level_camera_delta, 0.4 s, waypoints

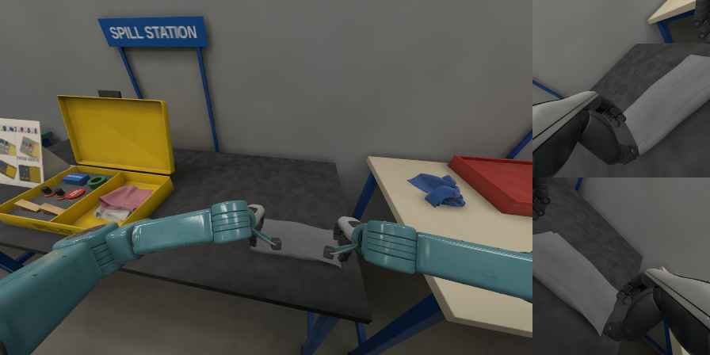R 204 449 278, 1 100 5, 18 -5 98, 47, tips 15 16 124, 21 78 125, 4 78 125. L -29 449 321, 1 100 5, -18 5 -98, 47, tips 15 -16 124, 21 -78 125, 4 -78 125. Base. Camera 531, 0 60 80, 100 0 0

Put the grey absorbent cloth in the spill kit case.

R500492504495500501501t500500500i500501499m500500500 L501493504495500501501t500500500i500499500 B500500500
